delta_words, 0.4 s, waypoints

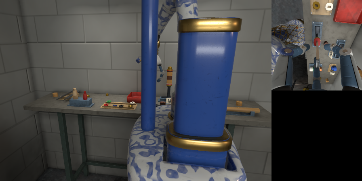R 104 240 1047, 2 100 1, 60 -2 80, 45, tips 0 -30 147, 27 16 146, -25 15 147. Base. Camera 431, 0 28 96, 100 1 0

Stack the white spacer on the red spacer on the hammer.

R left 3 up 54 away 2 cw 13 open 1t500499500i499499500m500500500
